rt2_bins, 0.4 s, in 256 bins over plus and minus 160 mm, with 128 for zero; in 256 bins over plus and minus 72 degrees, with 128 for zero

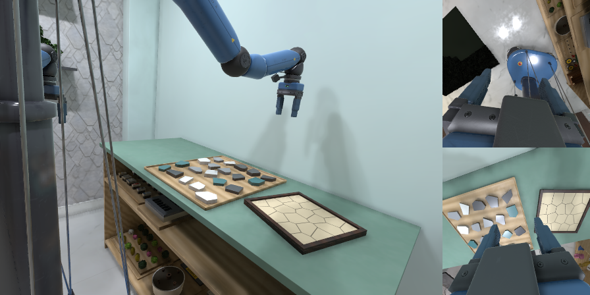R 432 -687 1085, 0 0 -100, -80 -60 0, 68. L 323 225 976, 0 0 -100, 0 -100 0, 94. Base. Camera -532 -388 1133, 97 -4 -23, -2 -99 11

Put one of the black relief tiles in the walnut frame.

0 128 128 128 128 128 128 71 128 128 128 128 128 128 0 140 130 132
